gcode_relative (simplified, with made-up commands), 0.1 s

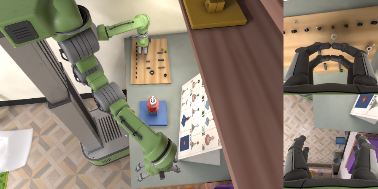R 192 -622 263, 0 0 -100, 98 -18 0, 126, tips 18 -74 147, 18 74 147, -18 74 147, -18 -74 147. L 443 137 56, 1 1 -100, 49 87 1, 1, tips 19 9 131, 18 -8 131, -18 -7 131, -18 6 131. Base. Camera 110 -768 1062, 16 51 -85, 92 -38 -5

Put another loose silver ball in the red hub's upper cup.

T2 G91 G1 X-7.0 Y-26.2 Z12.8 A0.0 B-0.1 C2.0 S0.0
